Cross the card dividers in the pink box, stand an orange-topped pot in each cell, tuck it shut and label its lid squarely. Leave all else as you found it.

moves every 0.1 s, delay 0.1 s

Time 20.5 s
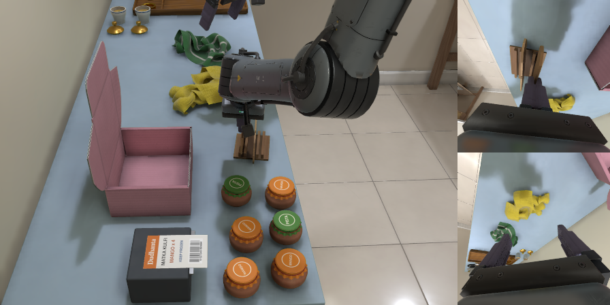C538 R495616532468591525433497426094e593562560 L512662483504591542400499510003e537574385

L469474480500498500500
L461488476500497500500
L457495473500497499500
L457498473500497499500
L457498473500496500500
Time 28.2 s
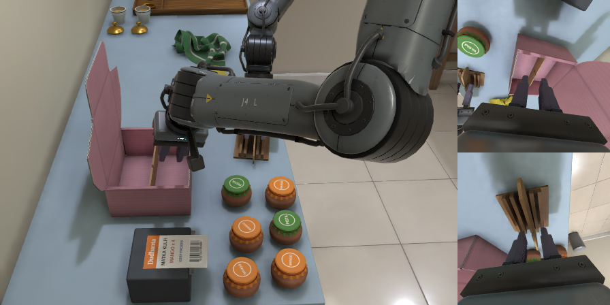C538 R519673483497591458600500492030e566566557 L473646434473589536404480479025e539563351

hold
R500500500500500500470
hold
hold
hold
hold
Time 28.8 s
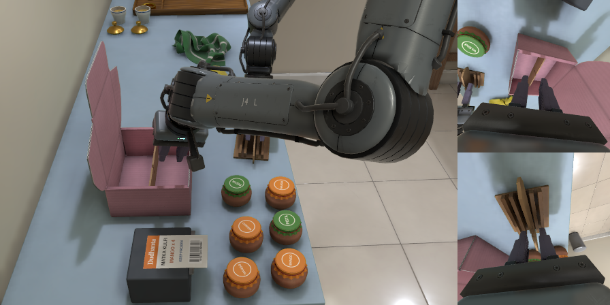C538 R519673483496591458600500492018e566567556 L473646434473589536404480479025e539563351

hold
hold
hold
R500492501 L506494499503499500505
R500482501 L512488497507497500500
R501469501 L521480495512495500500
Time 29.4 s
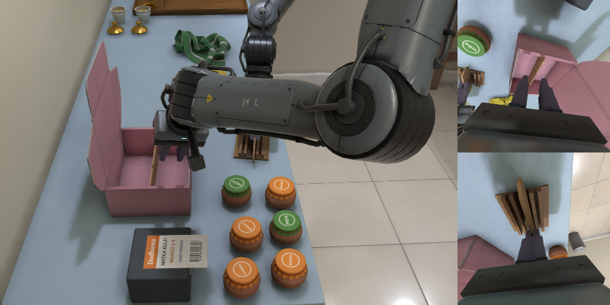C538 R519672483496591458600500492003e566566557 L473645434473588538404480478025e540562350

R500459501499500500500 L527472494517493500500
R497452497495502498500 L531467494521493500500e532475464
R494448491490504497500 L531465494523493499500
R491450484483506495500 L529465494524493499500
R489455478478508494500 L527466495525494498500
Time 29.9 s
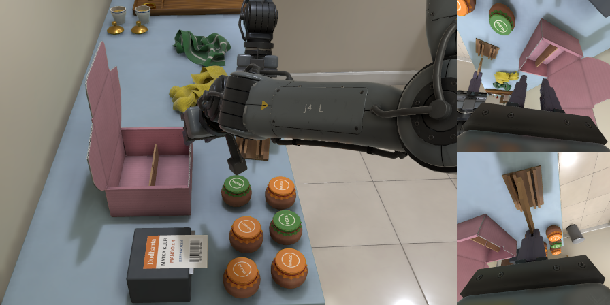C538 R518649482496587451599498488003e569560567 L488630430467572561408491462030e556552333

R487457476477509493500 L524467496525495497500
R485458476476509493500 L520469496525496497500
R485458477476509494500 L518471498525498496500
R486458477476509494500 L515474498525499495500
R485457478476509494500 L511476499525499495500
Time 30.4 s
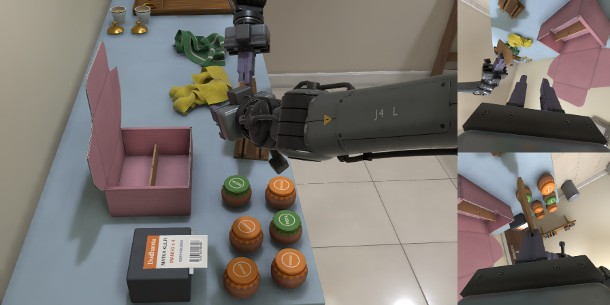C538 R511625470495560420595478477003e570559568 L501612428465540585412516455030e567539323

R484457479477509494500 L509477500525500494500
R485458480477509494500 L505480501524501494500
R485458479476509494500 L502482501524503494500
R485458480477509494500 L500483502524504494500
R484458481477509494500 L497485502524504493500
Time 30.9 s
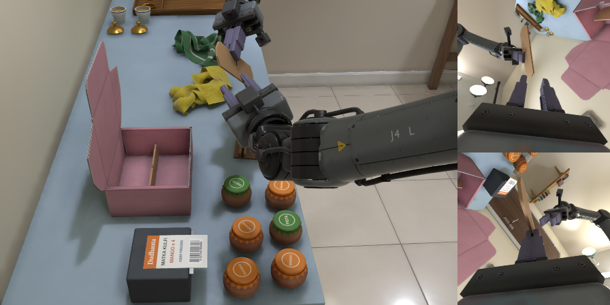C538 R503601458484521403587456477003e575563562 L505600428468501595415544471030e571542326

R485461484479508494500 L494487503523505493500
R487466486481507495500 L492488504523506495500
R490474490486506497500 L492490503521506495500
R494484493491504498500 L494492502518505495500
R497492497 L495494502514504497500
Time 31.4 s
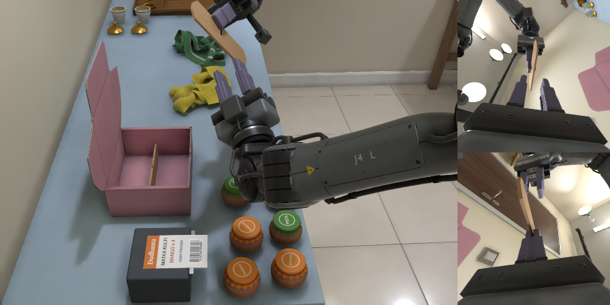C538 R495581449471487405579440484003e580569550 L502593430475464590420560502030e567554336

R499498499499500499500 L496496502509503498500
L498498500504501499500
R501501500500500500500
L500500500
R500500500
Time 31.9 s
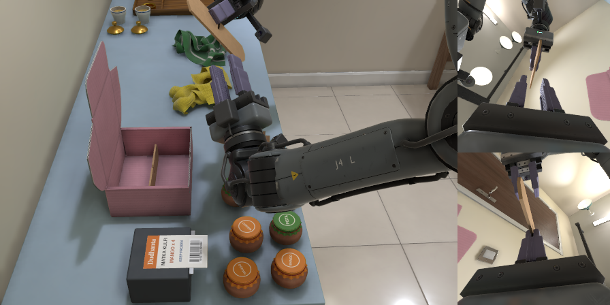C538 R494579448469484406578439485003e581570549 L500591430478451584423562515030e564558341

hold
hold
L499497505
L497493511
L495491515500499500500
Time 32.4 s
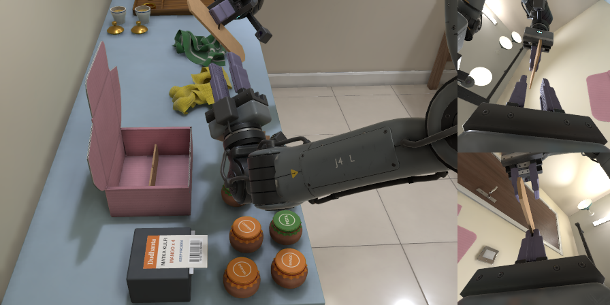C538 R494579448469484406578439485003e581570549 L500590432478451584423561515030e564559341

L494490516
L495490516
L496491515
L497493512
L498495510
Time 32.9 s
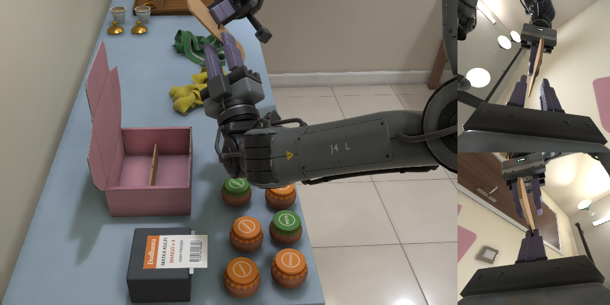C538 R494579448469484406578439485003e581570549 L497585440477451584422561514030e565561344

L499497505
hold
L500500500
L500500500501500500470
hold
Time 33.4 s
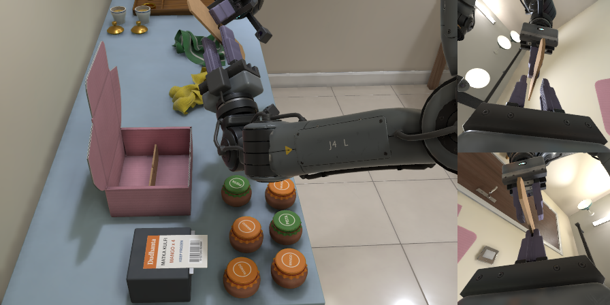C538 R494579448469484406578439485003e581570549 L497584442477451584422561514030e565562345

L499500501
hold
L500500500
hold
hold
hold
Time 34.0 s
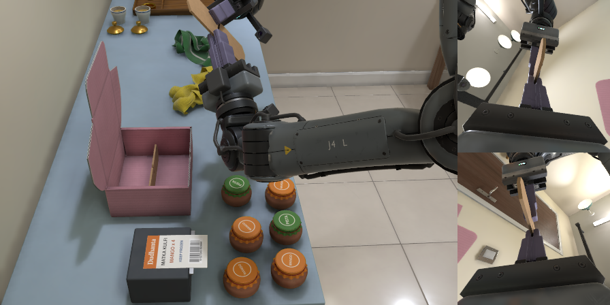C538 R494579448469484406578439485003e581570549 L497584442477450584422561515003e565562346

R500500500500500500527
hold
hold
hold
hold
hold
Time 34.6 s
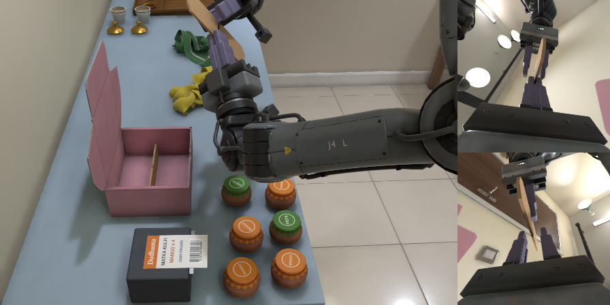C538 R494579448469484406578439485030e581570549 L497584442477451584422561515003e565562346

R502501505
R504502512
R507506523501500500500
R510511533503501499500
R511524535509501497500 L499502502498499499500
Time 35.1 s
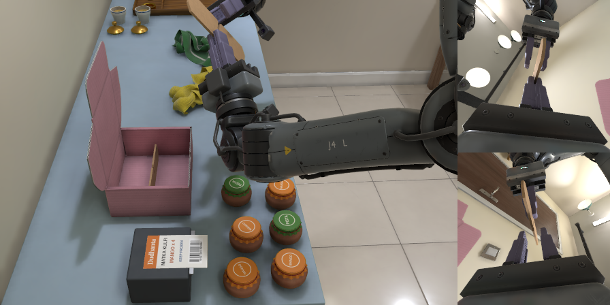C538 R497581456469486406577439484030e583568552 L497584442477451584422561515003e565562346

R509539528516502495500 L496506503495498498500
R505548520522503494500 L492512504491496496500
R504551517524504494500 L488519505487494493500
R504551517525504494500 L486525507483492492500
R505551518525503493500 L485527508480492491500
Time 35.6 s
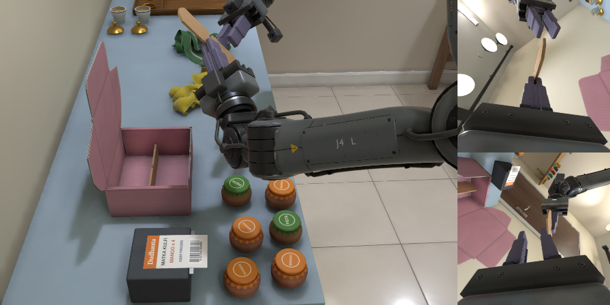C538 R501605469464523409570442458030e588561563 L492590445467467589427569498003e568561346

R503550518525504493500 L483529507479491490500
R503551518525504493500 L483529507480491490500
R505551519525504493500 L484530507480491490500
R504549520525504493500 L483530506479491490500
R506547519524503493500 L484529506479491490500
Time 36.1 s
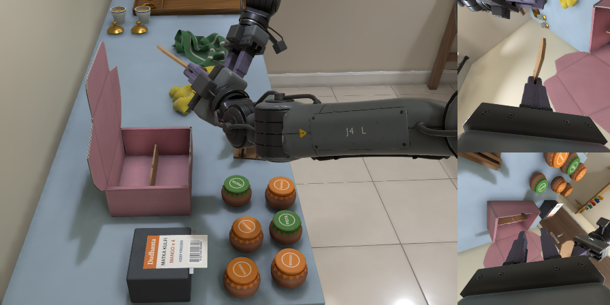C538 R503633480464566434559461430030e588561563 L483607449450510586444573460003e571562347

R505543518522503494500 L485529505479491490500e495507511
R503534515518503495500 L485529505479491490500
R502523510513502497500 L484530504478491490500
R502513506508501498500 L485530504479491490500
R501505503 L486528503479491490500
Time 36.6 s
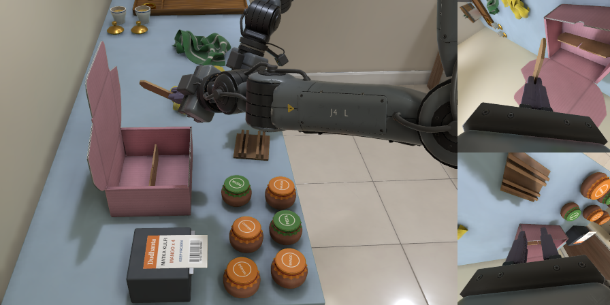C538 R505652488469587461553482417030e586565558 L474623451443551564467557425003e569567355

R500501501 L486528503479491490500
L486528503479491490500
L487527503479491490500
L488526503479491489500
L489525502480491490500
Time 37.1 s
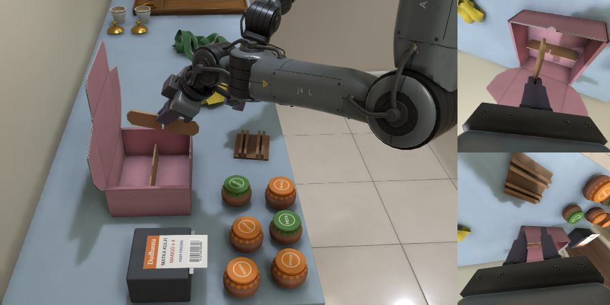C538 R505652488469587462553482417030e585565557 L467638453447580529490527404003e560574373

L489522502482492492500
L492517501486494493500
L494511500490496495500
L497506499494498497500
L499502500
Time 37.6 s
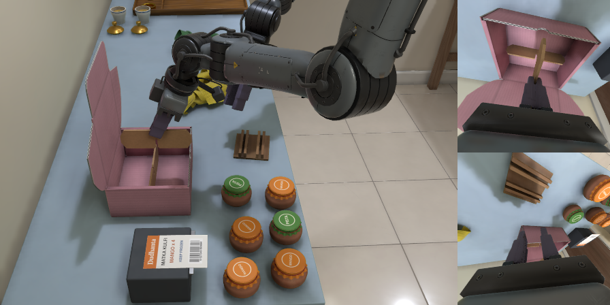C538 R505652488469587462553482417030e585565557 L462648454457590500503501400003e543575389

hold
L501500500500500500500
L500500500
hold
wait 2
L496506500
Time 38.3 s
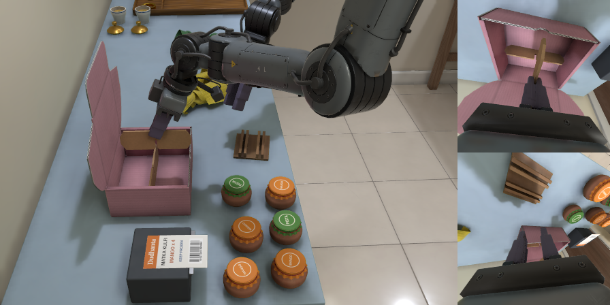C538 R505652488469587462553482417030e585565557 L462648454458591499504500400003e542575390

L492513500
L491518501
L493521501
L495519500500501501500
L498515500e496499503
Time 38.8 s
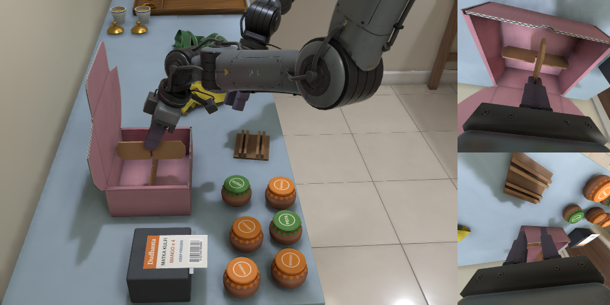C538 R505652488469587462553482417030e585565557 L458657454458591499503500400003e540575395

L501509499
hold
hold
hold
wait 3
L500504500
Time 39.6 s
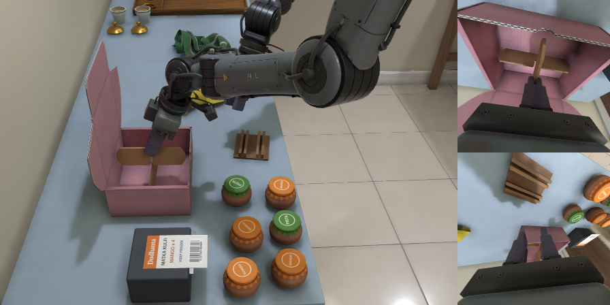C538 R505652488469587462553482417030e585565557 L458660454457590499503500400003e539575395

L500509501
L500512501
L500512501
L500511500
L501510500
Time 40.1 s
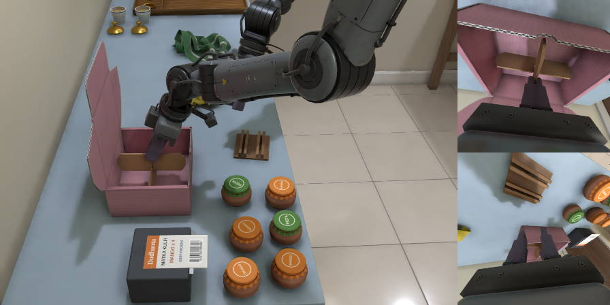C538 R505652488469587462553482417030e585565557 L458665454457590499503500400003e538574398

L500509500
L500508500
L500507500
L500506500500499500515
L501506499
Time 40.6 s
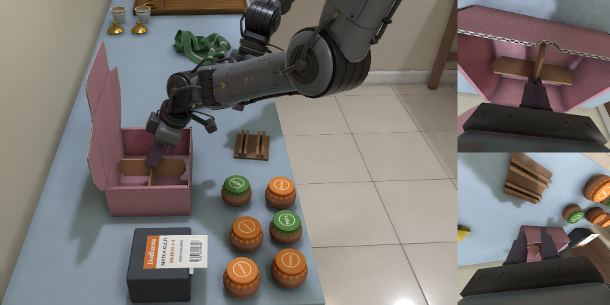C538 R505652488469587462553482417030e585565557 L458669454457590499503500400003e537574401

hold
L500501500
L499500501
hold
hold
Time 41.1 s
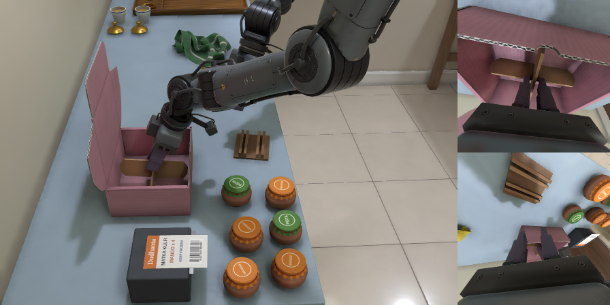C538 R505652488469587462553482417030e585565557 L458670454457590498504500400018e537574402

L500493500
L499486500
L497484499
L495485499500500500482
L495494500
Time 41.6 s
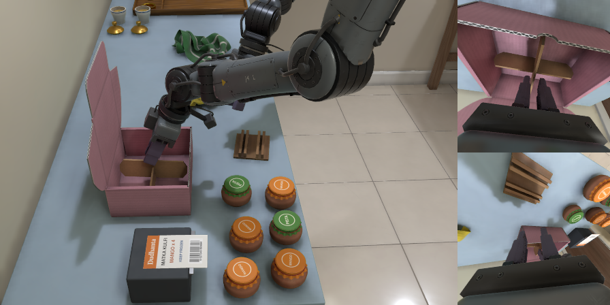C538 R505652488469587462553482417030e585565557 L457665454457590499504500400018e538574399

L496504500
L498508501
L499508500
L500508500
L501509499
